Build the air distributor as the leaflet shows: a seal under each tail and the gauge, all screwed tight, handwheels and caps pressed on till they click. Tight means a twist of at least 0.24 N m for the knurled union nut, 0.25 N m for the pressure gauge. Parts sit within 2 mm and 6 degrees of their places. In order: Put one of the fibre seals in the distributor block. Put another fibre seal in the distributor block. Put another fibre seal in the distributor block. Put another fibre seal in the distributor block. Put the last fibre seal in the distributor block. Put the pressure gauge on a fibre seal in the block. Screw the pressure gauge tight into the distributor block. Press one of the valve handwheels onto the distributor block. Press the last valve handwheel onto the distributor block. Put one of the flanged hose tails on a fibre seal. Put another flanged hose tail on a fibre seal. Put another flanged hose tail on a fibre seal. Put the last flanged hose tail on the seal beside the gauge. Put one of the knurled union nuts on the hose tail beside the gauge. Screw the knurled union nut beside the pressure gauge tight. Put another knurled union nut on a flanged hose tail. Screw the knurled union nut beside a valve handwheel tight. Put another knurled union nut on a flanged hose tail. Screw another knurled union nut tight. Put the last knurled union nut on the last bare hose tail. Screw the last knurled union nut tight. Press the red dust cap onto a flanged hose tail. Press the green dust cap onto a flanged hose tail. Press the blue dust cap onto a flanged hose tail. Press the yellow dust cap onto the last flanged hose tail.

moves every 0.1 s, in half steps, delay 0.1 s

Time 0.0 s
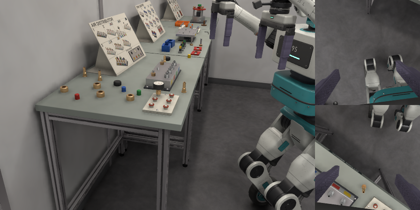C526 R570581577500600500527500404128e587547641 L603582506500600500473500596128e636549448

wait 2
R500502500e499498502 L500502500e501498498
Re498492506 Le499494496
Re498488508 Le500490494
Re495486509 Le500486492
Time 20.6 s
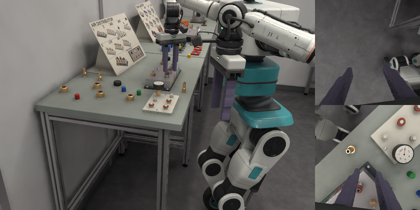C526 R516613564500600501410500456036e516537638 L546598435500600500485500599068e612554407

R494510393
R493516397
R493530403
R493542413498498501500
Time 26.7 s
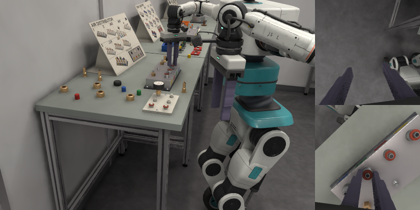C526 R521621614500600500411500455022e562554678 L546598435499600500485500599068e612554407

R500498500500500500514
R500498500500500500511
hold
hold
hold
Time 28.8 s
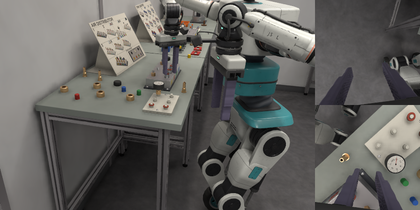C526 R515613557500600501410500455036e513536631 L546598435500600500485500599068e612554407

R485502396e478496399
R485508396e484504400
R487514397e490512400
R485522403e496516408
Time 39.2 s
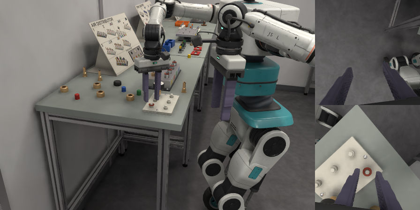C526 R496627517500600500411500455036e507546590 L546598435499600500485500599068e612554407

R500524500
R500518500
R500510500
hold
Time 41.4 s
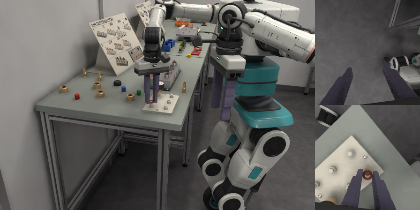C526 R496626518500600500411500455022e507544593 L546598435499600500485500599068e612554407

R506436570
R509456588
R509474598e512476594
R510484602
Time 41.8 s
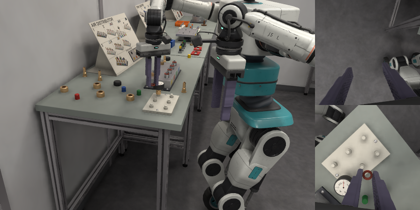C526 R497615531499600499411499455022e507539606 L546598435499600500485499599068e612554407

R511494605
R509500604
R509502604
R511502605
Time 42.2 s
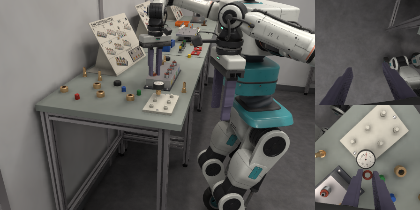C526 R498612554499600499411499455022e512537628 L546598435499600500485499599068e612554407

R511502605
R509502604e557508586
R509502604e563510581
R510502602e566518576
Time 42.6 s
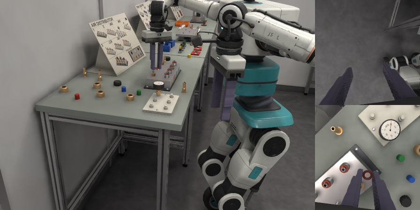C526 R500613577499600499411499455022e523539649 L546598435499600500485499599068e612554407

R509502604e570522569
R510506602e576522564
R509510589e569526552
R507514572e555522536
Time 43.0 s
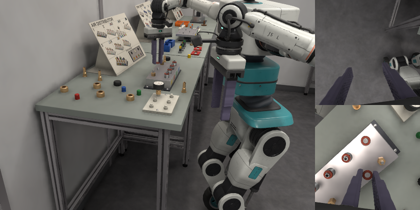C526 R502613600500600499411499455022e539544666 L546598435499600500485500599068e612554407

R504518545502500499500e530516519
R502516517
R499510504
hold
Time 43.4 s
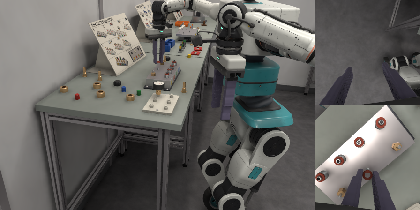C526 R503617610500600500411500455022e547548671 L546598435499600500485500599068e612554407

hold
hold
R498514499
R498528499
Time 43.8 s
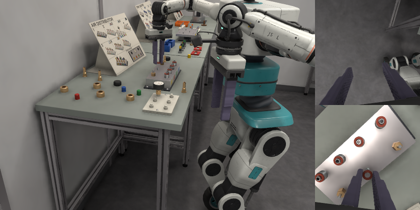C526 R502618610500600500411500455022e546548671 L546598435499600500485500599068e612554407

R500530500
R500524500
R500522500
R500520500
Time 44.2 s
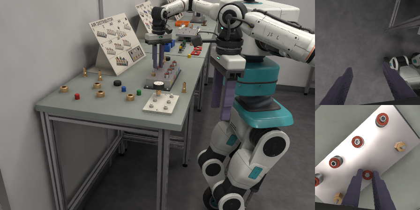C526 R502624610500600500411500455022e546550671 L546598435499600500485500599068e612554407

hold
R500502500
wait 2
R500500500500500500514
R500500500500500500511
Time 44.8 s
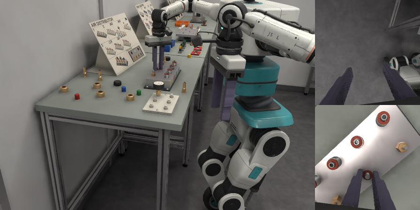C526 R502626610500600500411500455022e546550671 L546598435499600500485500599068e612554407

hold
hold
R500490500500500500533
R500472500
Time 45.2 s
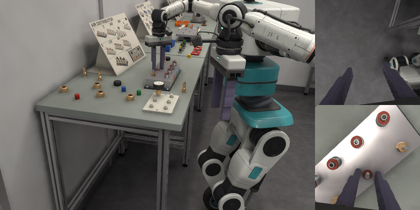C526 R502626610500600500411500455033e546550671 L546598435499600500485500599068e612554407

R499454487500496500500
R500444463500490500500
R499448435500484500500e451466466
R500464415501478498500e435464451
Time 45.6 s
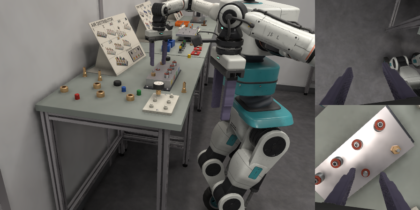C526 R502617607500600500412500452066e544548670 L546598435499600500485500599068e612554407

R499480404501474498500e429466441
R500492402498472499500
R500498401498474499500
R498502400498478499500
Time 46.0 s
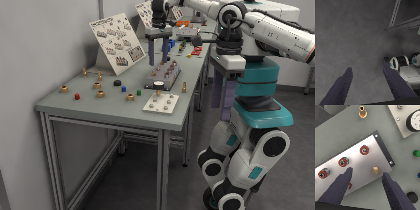C526 R503611587500600500423501436068e529540657 L546598435500600500485500599068e612554407

R498504400500480500500
R500506401499480502500e449484414
R500506402498480501500
R498504406498482501500
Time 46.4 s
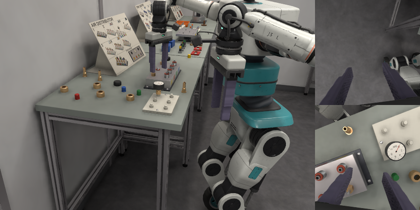C526 R503612565500600501434501425068e516537638 L546598435500600500485500599068e612554407

R499504419498484499500
R499502442498488499500
R499500466
R499500487498498501500
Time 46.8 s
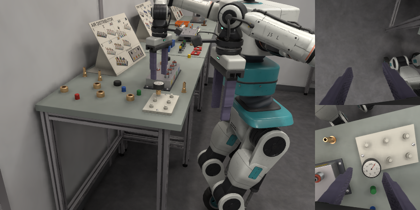C526 R503613546501600501444501417068e509537620 L546598435500600500485500599068e612554407

hold
hold
R500516500
R500532500
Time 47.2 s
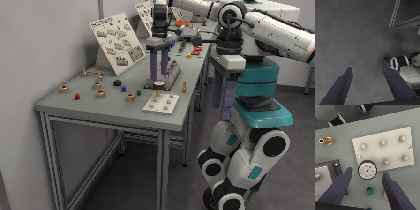C526 R503613546500600500444500417068e509537620 L546598435499600500485500599068e612554407

R500538500
R500538500
R500536500
R500530500
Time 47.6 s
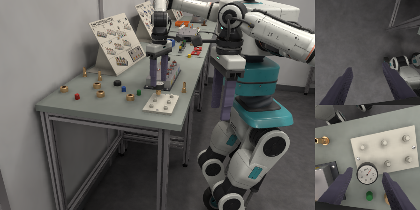C526 R503621546500600500444500417068e508541620 L546598435499600500485500599068e612554407

R500516500
hold
hold
R499500502502500501471
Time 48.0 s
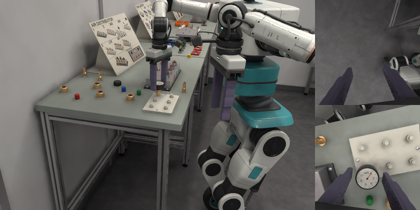C526 R503625546500600500444500417068e508543619 L546598435499600500485500599068e612554407

hold
hold
hold
hold
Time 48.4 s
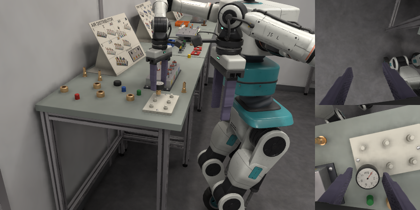C526 R503625546500600501444500417064e508543619 L546598435499600500485500599068e612554407

hold
hold
hold
R500478500498500501500
R501456504498498501500e509470513
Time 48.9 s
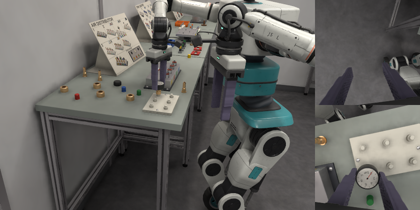C526 R503624546500600500444500417049e508543619 L546598435499600500485500599068e612554407

R500440531500494500500e516468533
R500436560501490498500e525474561
R500448585501484498500e536482582
R502466600500478500500
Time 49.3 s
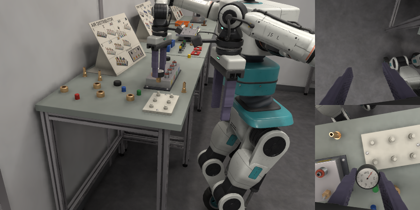C526 R503611555500600499449499414049e511537627 L546598435499600500485500599068e612554407

R503480604502478501500
R500486606502480499500
R500490608502480499500
R500494608502480501500
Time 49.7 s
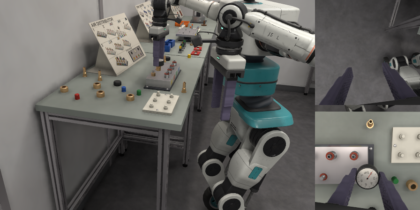C526 R503607578500600499464499407049e522539648 L546598435499600500485499599068e612554407

R500496608502480501500e572518571
R500498606502478499500e574518564
R501502596502484499500
R501508581
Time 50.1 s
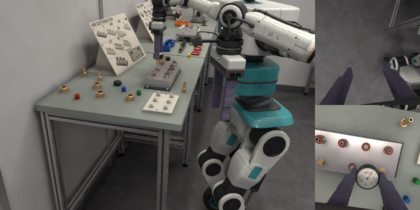C526 R502607601500600499479499402049e538543665 L546598435499600500485500599068e612554407

R499514549502498501500
R501518519
R499512504
hold
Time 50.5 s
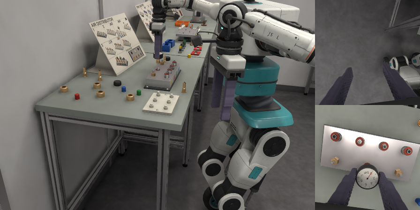C526 R502610610500600500481500402049e546547671 L546598435499600500485500599068e612554407

hold
hold
R500512500
R502524501
R502524501
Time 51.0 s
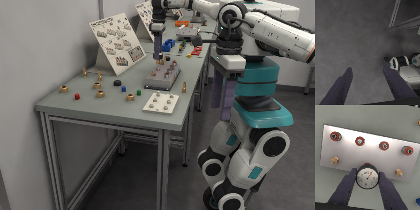C526 R502612610500600500481500402049e546548671 L546598435499600500485500599068e612554407

R500520500
R500518500
R500516500500506500500
R500510500500542500500
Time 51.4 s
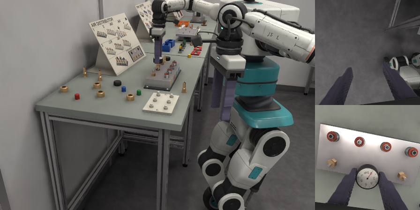C526 R502616610500600500481500402049e546549671 L546598435499600500485500599068e612554407

R500502500500582500500
R500502500500600500500e500498500
R500502500500602500500
R500502500500604500500
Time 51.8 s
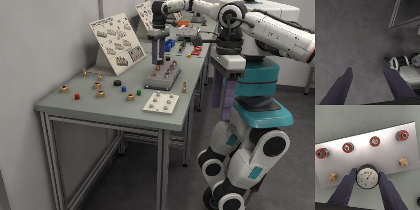C526 R502617610500600500429500430049e546549671 L546598435499600500485500599068e612554407

R500502500500604500500
R500502500500602500500e502492501
R500502500499602502500
R500502500500602500500
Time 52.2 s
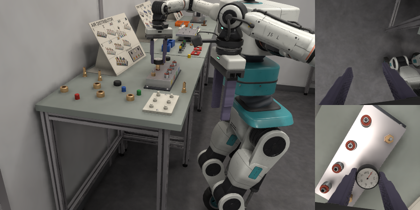C526 R502617610500600500400500491049e546549671 L546598435499600500485500599068e612554407

R500502500500602500500
R500504500499602502500
R498504499500602500500
R498504499500602500500e497496497
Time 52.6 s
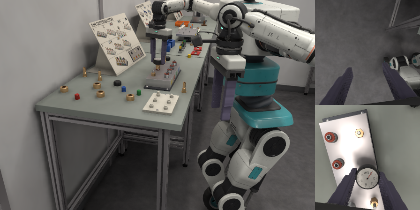C526 R502617610500600500422500563049e546549671 L546598435499600500485500599068e612554407

R500504500500602500500
R500504500500602500500
R500504500500602500500
R500504500500602500500
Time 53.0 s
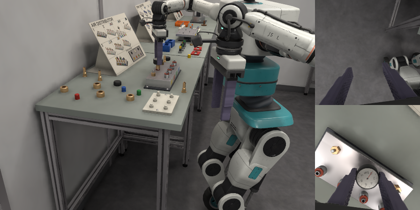C526 R502617610500600500489500599049e546549671 L546598435499600500485500599068e612554407

R500504500500602500500e502492501
R500504500500602500500
R500504500500602500500
R499504502500602500500
